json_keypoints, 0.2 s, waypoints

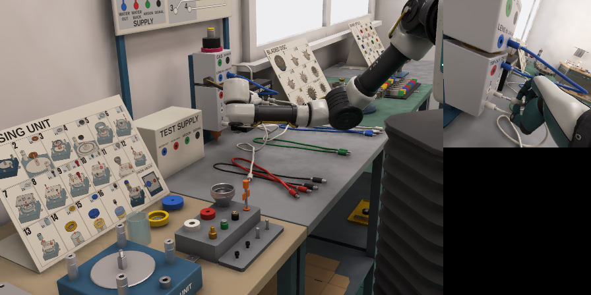R 373 -623 118, 1 -50 -87, -65 -66 37, 1, tips 18 35 106, 18 58 108, 7 45 62, -10 42 56, -22 41 51. Base. Camera 731 824 548, -18 -92 -34, -98 21 -4
{"arm": {"points": [371.9, -563.0, 222.0, 379.9, -615.7, 114.0, 366.1, -629.7, 121.9], "thumb": [17.8, 35.3, 105.6], "index": [18.3, 58.2, 107.7], "middle": [6.6, 44.7, 62.4], "ring": [-10.3, 42.1, 56.3], "little": [-21.6, 41.3, 50.9]}, "base": [0.0, 0.0, 0.000]}

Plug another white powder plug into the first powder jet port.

{"arm": {"points": [388.4, -580.8, 223.5, 391.9, -631.2, 114.2, 378.7, -644.3, 121.6], "thumb": [20.8, 56.3, 91.9], "index": [23.6, 37.1, 92.7], "middle": [6.6, 44.7, 62.3], "ring": [-10.5, 42.4, 56.0], "little": [-21.2, 41.3, 50.9]}, "base": [0.2, -0.1, 0.000]}
